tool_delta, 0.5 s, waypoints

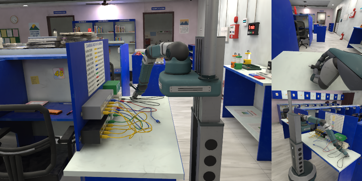R -48 542 1863, -58 78 24, 37 -1 93, 2, tips 18 34 106, 19 58 108, 6 44 68. Base. Camera 546, -1 24 97, 100 3 0

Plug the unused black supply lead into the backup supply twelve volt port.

R500500501500500500506t500496500i500504500m500500500 B500500500
